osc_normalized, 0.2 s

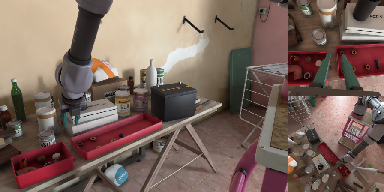R 943 17 138, 48 -24 -84, -43 -90 1, 30. Camera 324 487 502, 50 -80 -34, -84 -54 0

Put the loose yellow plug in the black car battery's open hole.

[0.038, -0.266, 0.057, 0.053, 0.125, 0.016, 0.25]
